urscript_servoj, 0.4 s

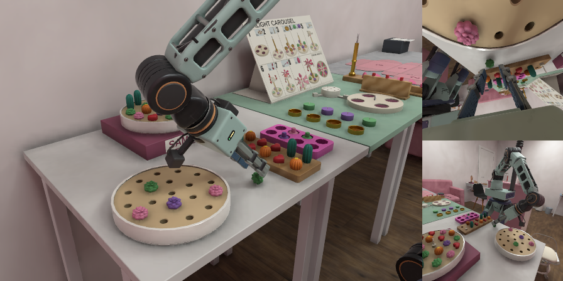R joints -48 65 9 69 -32 87 -22, 399 297 53, 0 -70 -71, 100 0 -1, 37. Torso joints 333. Camera 3 754 377, 68 -60 -41, -67 -74 -2
servoj([-0.8387, 1.1361, 0.1575, 1.2078, -0.5571, 1.5209, -0.3810])
rq_move(187)
set_torso([0.333])

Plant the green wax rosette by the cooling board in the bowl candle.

servoj([-0.8502, 1.1649, 0.1549, 1.2099, -0.5673, 1.4993, -0.3732])
